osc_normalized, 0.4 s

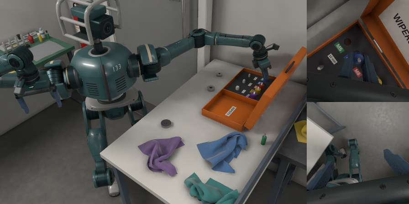R 299 -239 291, 0 0 -100, 0 -100 0, 110. L 120 813 82, 6 34 -94, 98 -18 0, 19. Base. Camera 1143 55 879, -78 11 -62, 21 97 -9

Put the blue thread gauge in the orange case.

[0.000, 0.000, 0.000, 0.000, 0.000, 0.000, -1.00, 0.005, -0.004, -0.064, 0.000, 0.000, 0.000, 0.82, 0.000, 0.000, 0.000]
